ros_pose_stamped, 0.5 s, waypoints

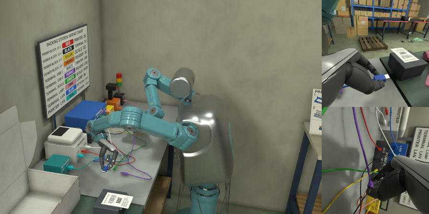R 479 -83 76, 39 -66 -64, 86 50 0, 5, tips 15 33 124, 15 60 126, 7 45 65. L 465 413 104, -1 71 -71, 100 0 -1, 4, tips 16 -34 124, 15 -62 125, 7 -45 64. Base. Camera -2 1637 974, 16 -90 -40, -98 -19 4
right_pose: {position: {x: 0.4785, y: -0.0831, z: 0.0763}, orientation: {x: 0.451, y: 0.786, z: -0.212, w: 0.367}}
right_gripper: {position: 0.0046}
right_thumb: {thumb_x: 0.0149, thumb_y: 0.0328, thumb_z: 0.1244}
right_index: {index_x: 0.0154, index_y: 0.0603, index_z: 0.1260}
right_middle: {middle_x: 0.0068, middle_y: 0.0445, middle_z: 0.0649}
left_pose: {position: {x: 0.4650, y: 0.4135, z: 0.1036}, orientation: {x: -0.655, y: -0.652, z: -0.267, w: 0.272}}
left_gripper: {position: 0.0043}
left_thumb: {thumb_x: 0.0159, thumb_y: -0.0339, thumb_z: 0.1240}
left_index: {index_x: 0.0154, index_y: -0.0617, index_z: 0.1251}
left_middle: {middle_x: 0.0069, middle_y: -0.0449, middle_z: 0.0644}
base: {forward: 0.0000, left: 0.0000, turn_left: 0.000}

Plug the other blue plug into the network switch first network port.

right_pose: {position: {x: 0.4789, y: -0.0828, z: 0.0765}, orientation: {x: 0.451, y: 0.785, z: -0.212, w: 0.367}}
right_gripper: {position: 0.0000}
right_thumb: {thumb_x: 0.0158, thumb_y: 0.0404, thumb_z: 0.1229}
right_index: {index_x: 0.0165, index_y: 0.0524, index_z: 0.1239}
right_middle: {middle_x: 0.0068, middle_y: 0.0446, middle_z: 0.0651}
left_pose: {position: {x: 0.5203, y: 0.4117, z: 0.1375}, orientation: {x: -0.766, y: -0.516, z: -0.317, w: 0.216}}
left_gripper: {position: 0.0000}
left_thumb: {thumb_x: 0.0161, thumb_y: -0.0399, thumb_z: 0.1222}
left_index: {index_x: 0.0163, index_y: -0.0558, index_z: 0.1234}
left_middle: {middle_x: 0.0069, middle_y: -0.0449, middle_z: 0.0643}
base: {forward: 0.0000, left: -0.0002, turn_left: 0.000}
